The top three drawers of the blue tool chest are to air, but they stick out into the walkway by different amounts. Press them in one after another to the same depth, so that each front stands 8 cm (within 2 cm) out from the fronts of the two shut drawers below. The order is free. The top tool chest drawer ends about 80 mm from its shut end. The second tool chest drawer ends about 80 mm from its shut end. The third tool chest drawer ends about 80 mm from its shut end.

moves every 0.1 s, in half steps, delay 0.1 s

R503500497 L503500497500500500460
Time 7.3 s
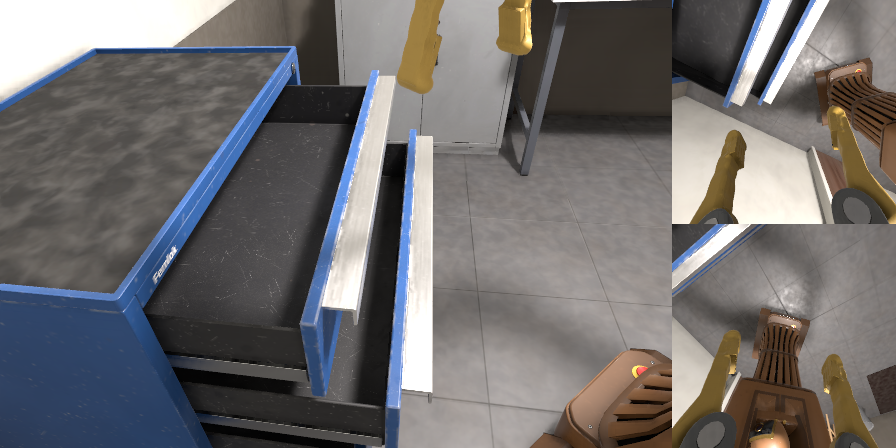C539 R598535420500600500582500557100e672487434 L522531345500600500582500557100e590451313

L502506508502498501460e480510539
L503520526505496505460e483512559
L502538553510492512460e486512570
L503554576516488520460e488514570
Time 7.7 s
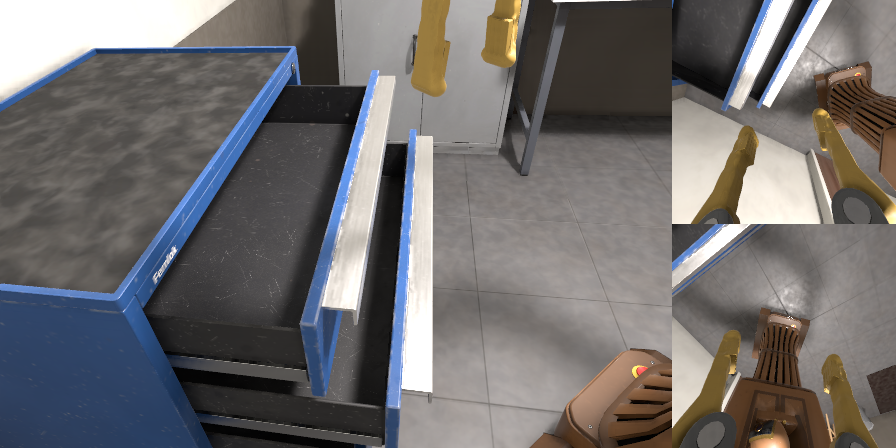C539 R598535419500600500582500557100e672487434 L522534350498600503581500559049e591451318

L502566591523482525460e486514568
R503498497 L502572595526480528468e482518569
L500576596527480530500
L500578596527480530500
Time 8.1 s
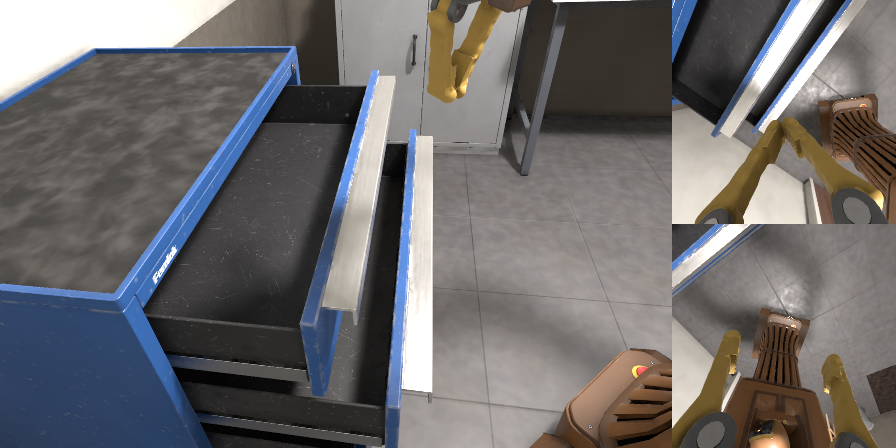C539 R598535419500600500582500557100e672487434 L522545364484598514575503566000e592451324

L499580592529480529500
L498582590528480527500
L495586585528480527500
L493590579526480528500
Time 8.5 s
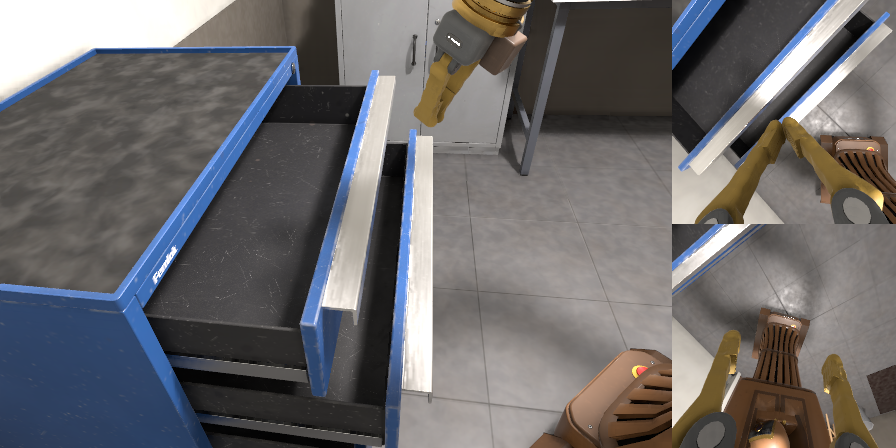C539 R598535420500600500582500557100e672487434 L521560381465590525565504576000e588455334

L490594569527480530500
L487596558527480530500
L487586541526482526500
L486568525520486521500
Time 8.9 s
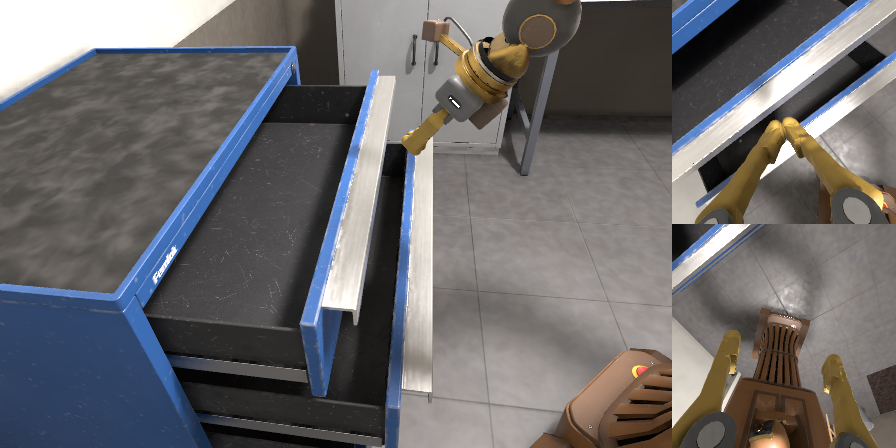C539 R598535420500600500582500557100e672487434 L519577393447578533555503583000e580465347

L491542511514490515500
L497520503508496508500
hold
hold
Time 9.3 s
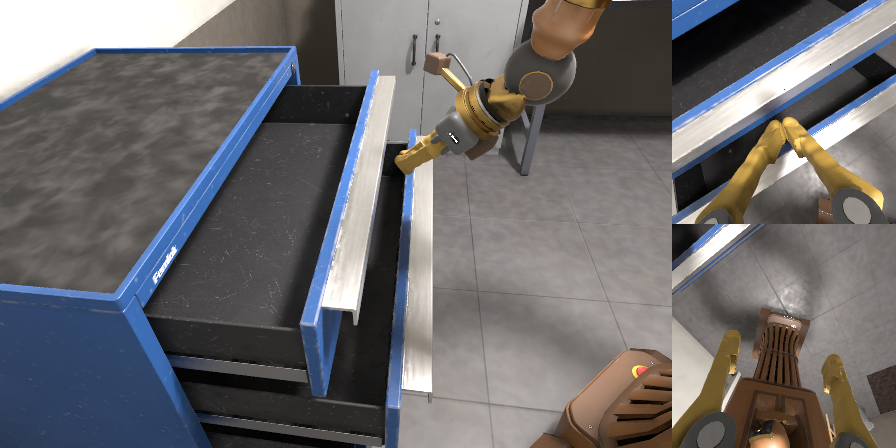C539 R598535420500600500582500557100e672487434 L517584396439571535550500586000e573474353

hold
hold
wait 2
L500496494
hold
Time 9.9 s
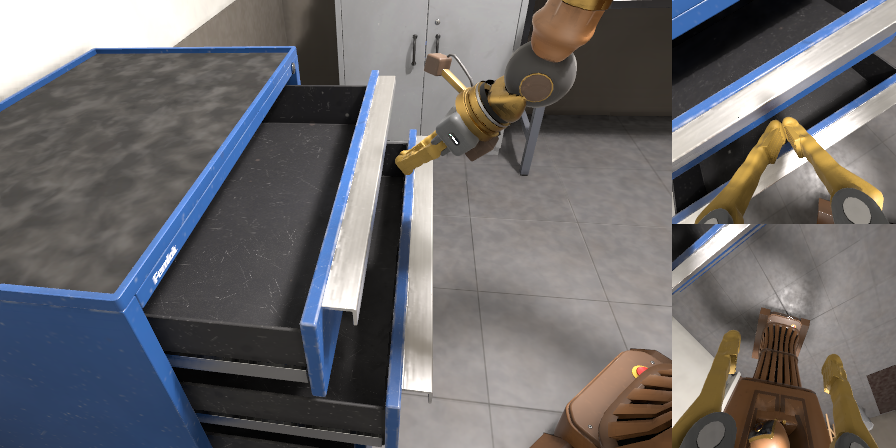C539 R598535420500600500582500557100e672487434 L517584396439571536551500586000e573474352

hold
hold
L499498498
L489498499
L477496500
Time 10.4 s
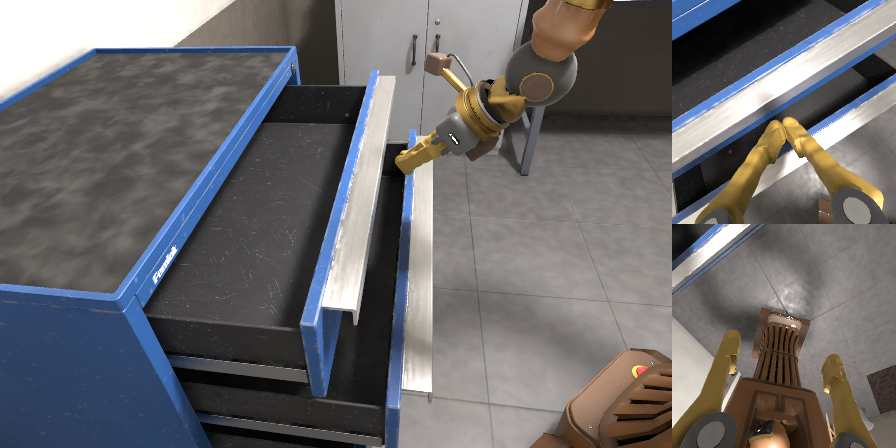C539 R598535420500600500582500557100e672487434 L517584395439571536551500586000e573474352

L465496501
L457496502
L447496504
L440498506
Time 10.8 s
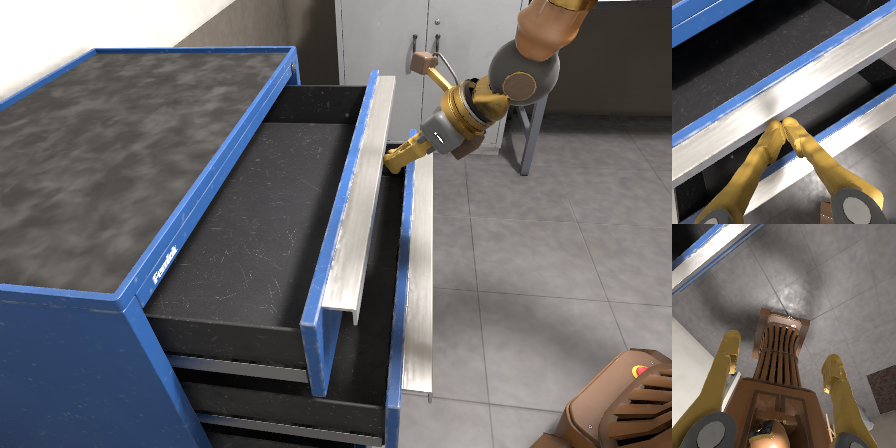C539 R598535420500600500582500557100e672487434 L512584396439571536551500586000e571475351

L429498507
L429498507
L435496506
L441496504
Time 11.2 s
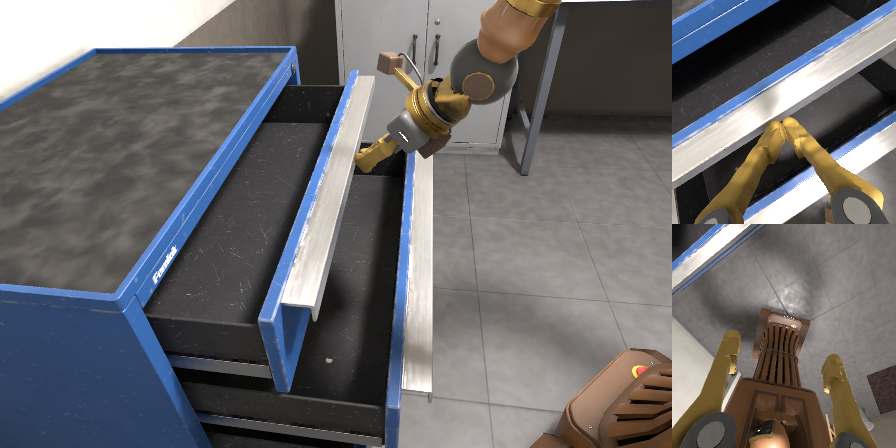C539 R598535420500600500582500557100e672487434 L501584398440571536551500586000e566479350

L452496501
L466496499
L481498497
hold
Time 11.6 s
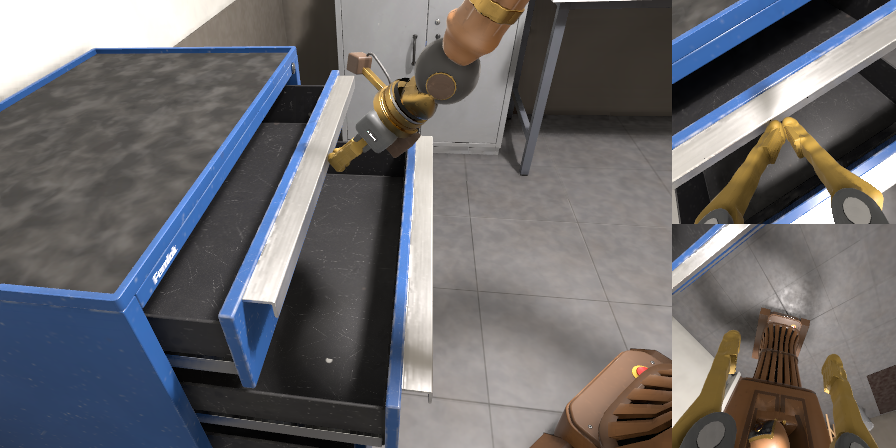C539 R598535420500600500582500557100e672487434 L492584400439571536551500586000e563482350

hold
hold
L521504492
L542508488
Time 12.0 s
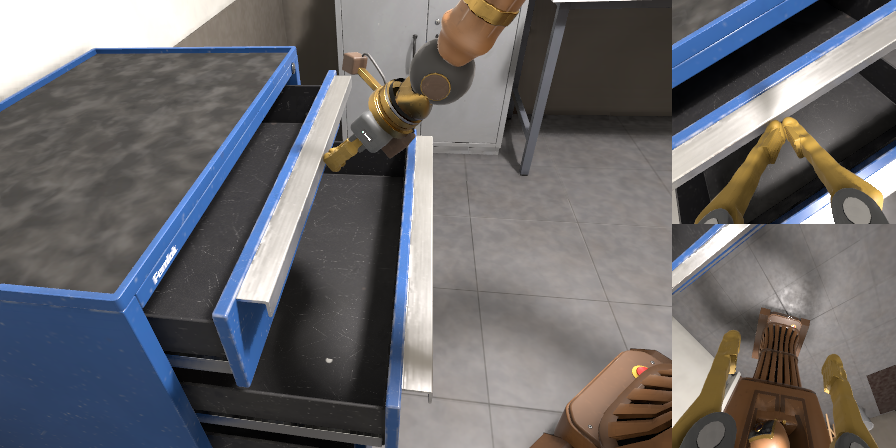C539 R598535420500600500582500557100e672487434 L491584400439571536551500586000e563482350

L577518485
L597524481
L610532478
L611536475
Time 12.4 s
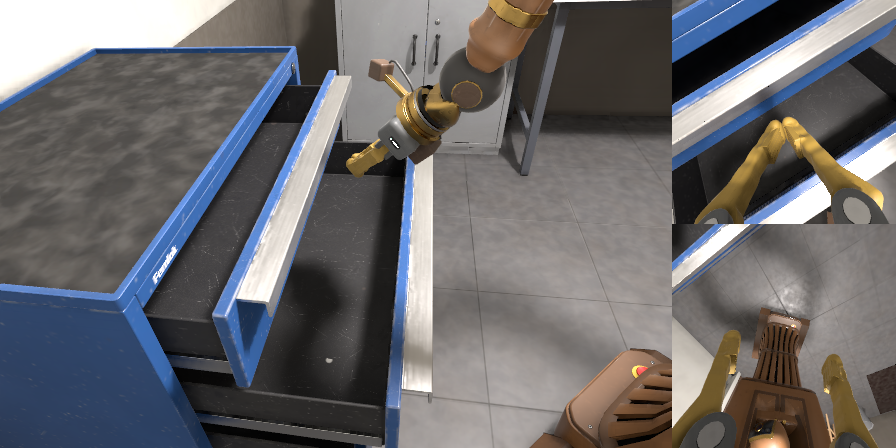C539 R598535420500600500582500557100e672487434 L504587397439571536551500586000e567480352

L611542475
L608548476
L602558480
L595568482
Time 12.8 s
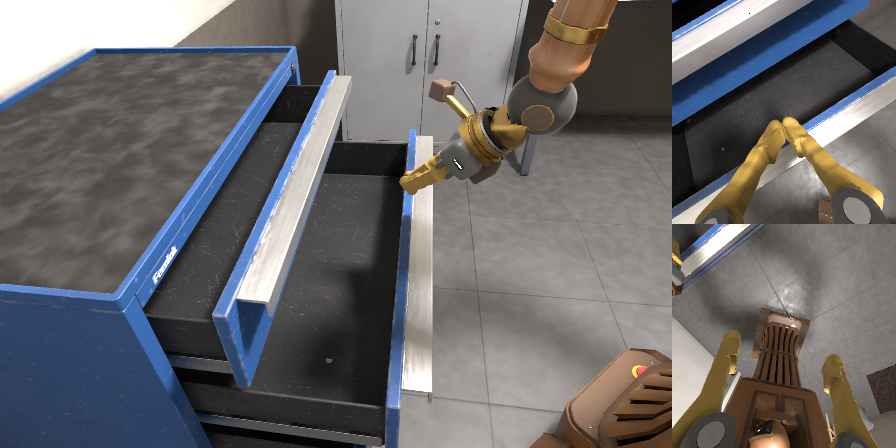C539 R598535420500600500582500557100e672487434 L524595394439571536551500586000e570482358

L576580483
L556586486
L531578491
L513560496e484572523
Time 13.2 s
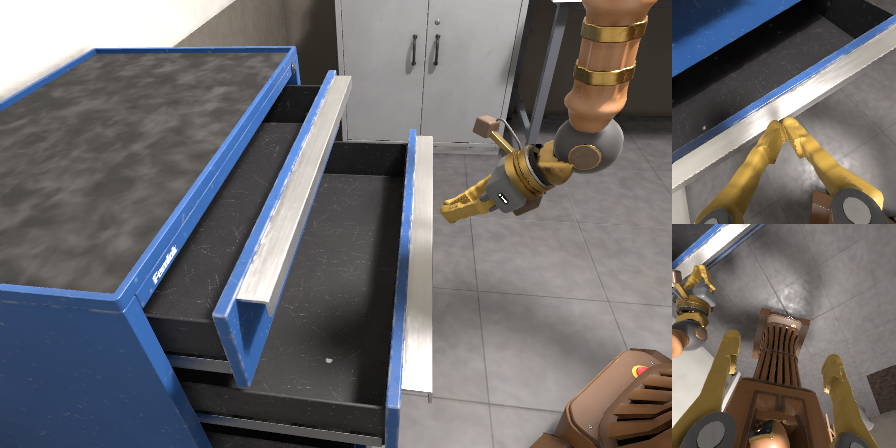C539 R598535420500600500582500557100e672487434 L535607391439571536550500586000e569492365

L501534498
hold
hold
hold
